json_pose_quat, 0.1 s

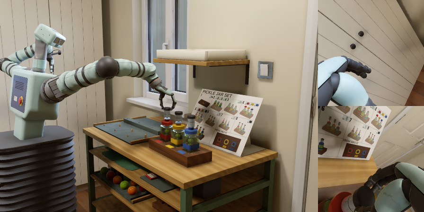R 503 -497 216, 0 0 -100, 53 -85 0, 32, tips 13 16 104, 21 61 105, 5 61 105. L 305 468 346, 0 -1 -100, -41 -91 1, 81, tips 13 10 103, 18 -89 104, 3 -90 105. Base. Camera -505 -1668 525, 62 76 -19, 77 -63 -1
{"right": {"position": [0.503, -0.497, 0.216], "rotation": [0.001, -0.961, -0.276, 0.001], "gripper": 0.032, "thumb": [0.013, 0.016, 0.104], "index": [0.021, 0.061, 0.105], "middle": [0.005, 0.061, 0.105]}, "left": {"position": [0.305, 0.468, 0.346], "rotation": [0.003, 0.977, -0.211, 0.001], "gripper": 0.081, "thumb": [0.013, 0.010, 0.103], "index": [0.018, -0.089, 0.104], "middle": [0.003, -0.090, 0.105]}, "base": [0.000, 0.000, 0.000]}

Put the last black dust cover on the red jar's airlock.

{"right": {"position": [0.502, -0.498, 0.212], "gripper": 0.017, "thumb": [0.014, 0.024, 0.103], "index": [0.020, 0.057, 0.105], "middle": [0.005, 0.058, 0.104]}, "left": {"position": [0.305, 0.467, 0.346]}}
